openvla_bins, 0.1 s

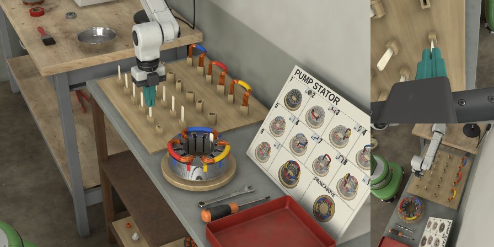R -111 -70 1776, 1 84 55, -90 25 -36, 2. Base. Camera 1007, -1 -84 -55

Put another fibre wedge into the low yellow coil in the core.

128 121 124 128 128 128 0 128 128 128
